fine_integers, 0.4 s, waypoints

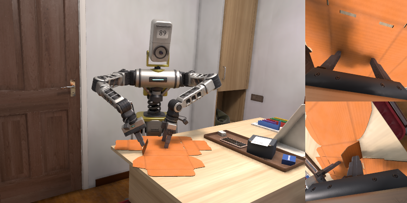R 562 -113 48, 0 45 -89, 0 -89 -45, 0. L 469 14 16, 0 -21 -98, 100 1 0, 89. Base. Camera 1751 -172 507, -98 8 -20, 8 100 4
56241,-11288,4780,-26742,-45,-29,0,46877,1438,1649,20952,21197,-2247,8909,0,0,0

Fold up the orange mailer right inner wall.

53955,-17336,4995,-29464,-30,2,0,46786,1485,562,21000,21182,-2248,8931,0,8,3
